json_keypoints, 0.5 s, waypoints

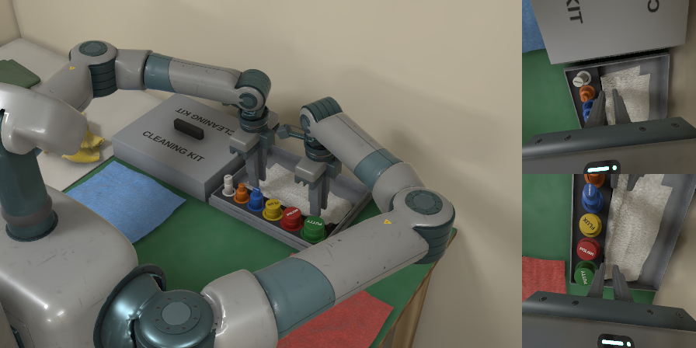R 668 -111 54, 7 0 -100, 100 0 7, 17. L 667 60 54, 7 0 -100, 100 0 7, 17. Base. Camera -268 -618 1048, 62 44 -65, 58 -81 0
{"right": {"points": [659.4, -110.5, 173.6, 649.4, -110.6, 52.6, 686.5, -110.4, 55.3]}, "left": {"points": [659.1, 60.6, 173.3, 685.9, 60.4, 54.8, 648.8, 60.4, 52.3]}, "base": [0.0, 0.0, 0.000]}

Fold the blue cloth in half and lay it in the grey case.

{"right": {"points": [628.2, -69.0, 235.1, 605.5, -69.0, 114.6, 655.7, -69.0, 115.6]}, "left": {"points": [627.4, 100.9, 235.5, 655.0, 100.7, 116.1, 605.5, 100.7, 114.9]}}
